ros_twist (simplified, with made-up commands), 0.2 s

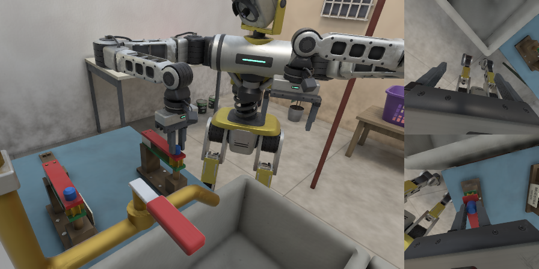R 381 -163 183, 0 0 -100, 85 -53 0, 22. L 293 121 278, 0 0 -100, 0 -100 0, 110. Base. Camera 942 42 568, -85 -20 -49, -26 96 6

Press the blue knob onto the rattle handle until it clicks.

right_twist: {linear: {x: -0.002, y: -0.001, z: -0.020}, angular: {x: -0.01, y: 0.00, z: -0.02}}
right_gripper: {position: 0.000}
left_twist: {linear: {x: 0.000, y: 0.000, z: 0.000}, angular: {x: 0.00, y: 0.00, z: 0.00}}
left_gripper: {position: 0.110}
cmd_vel: {linear: {x: 0.000, y: 0.000}, angular: {z: 0.00}}
